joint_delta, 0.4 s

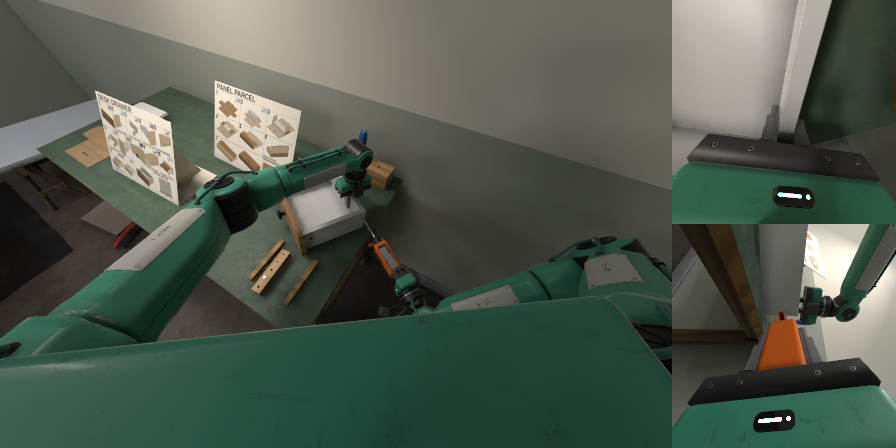R joints 46 53 -121 120 -73 -79 20, 418 -185 55, 94 33 -1, -6 19 98, 42. L joints 69 -6 -86 52 69 -85 79, 639 -113 41, -3 4 -100, 33 -94 -5, 15. Torso joints 671. Base. Head -6 55. Camera 126 -10 670, 56 -5 -83, -10 -100 0

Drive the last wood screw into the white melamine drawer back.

R509494509496516511509490 L497503498520499504503485 B500500500
